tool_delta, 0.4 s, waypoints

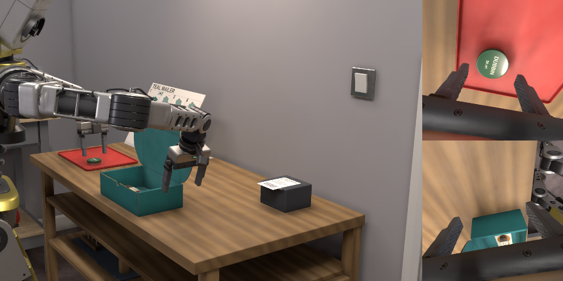R -76 500 1582, -20 94 27, -81 0 -59, 100. L -443 570 2204, 6 99 -9, 82 0 58, 72. Base. Camera 1423, 0 23 97, 100 -1 0

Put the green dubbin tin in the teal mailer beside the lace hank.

R500500500 L508500533500501500500 B500500500
